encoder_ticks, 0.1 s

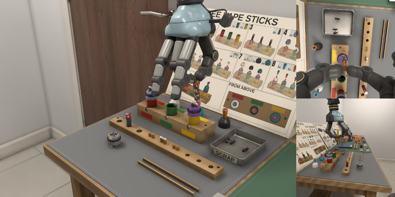R joints 24 46 55 105 -50 64 -133, 675 128 155, -4 -16 -99, -99 -11 6, 6, tips 0 -17 158, 30 102 173, 0 13 160, -30 100 173. Torso joints 499. Camera 145 -393 448, 54 73 -42, 79 -61 -3
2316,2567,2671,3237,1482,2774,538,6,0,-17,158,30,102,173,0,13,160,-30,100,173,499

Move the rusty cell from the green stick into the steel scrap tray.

2303,2569,2622,3237,1439,2801,535,0,0,-15,157,30,102,172,0,8,158,-30,100,173,499
